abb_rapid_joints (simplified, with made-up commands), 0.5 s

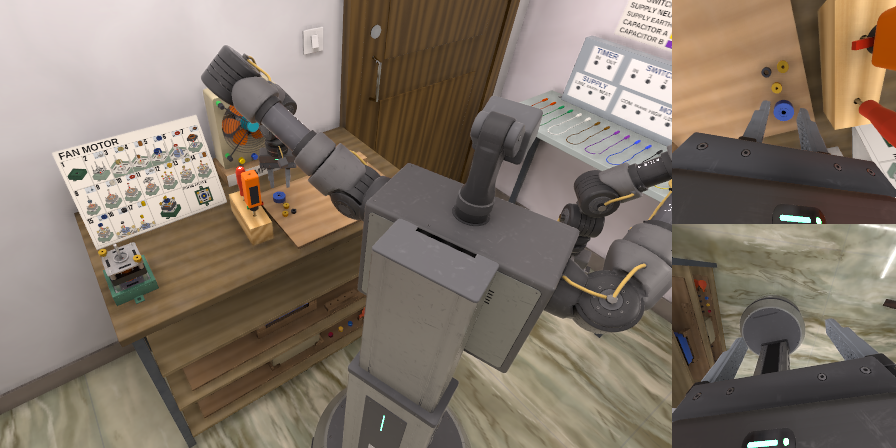R joints 127 15 -134 144 -43 -1 -156, 342 -180 914, 0 0 -100, 0 -100 0, 110. L joints 18 127 -55 120 -46 16 142, 207 635 935, 0 0 -100, -64 77 0, 38. Torso joints 678. Base. Camera -587 -133 1762, 61 42 -67, 58 -81 2
T_ROB_R: MoveAbsJ [126.8,15.3,-133.7,143.5,-43.4,-0.7,-156.2], v10, fine, tool0;
T_ROB_R: g_MoveTo 110.0;
T_ROB_L: MoveAbsJ [18.2,126.6,-54.8,119.7,-46.3,15.8,142.5], v10, fine, tool0;
T_ROB_L: g_MoveTo 38.5;
Set_torso [678.2];
Set_base [0.0,0.0,0.0];

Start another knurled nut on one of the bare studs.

T_ROB_R: MoveAbsJ [126.8,15.3,-133.7,143.6,-43.4,-0.8,-156.2], v10, fine, tool0;
T_ROB_L: MoveAbsJ [17.4,119.8,-56.4,120.1,-45.4,8.4,150.8], v150, fine, tool0;
Set_base [0.1,0.0,0.0];
